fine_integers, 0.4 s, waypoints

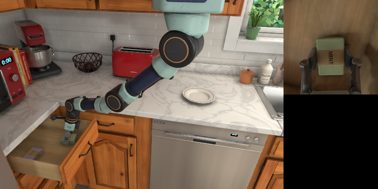R 578 -122 20, 30 9 -95, 27 -96 0, 54. Camera -15 637 800, 19 -85 -50, -98 -22 1
57782,-12159,2037,-30285,-4247,-4927,5415

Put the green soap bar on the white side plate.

57822,-12131,5392,-30289,-4249,-4938,4456
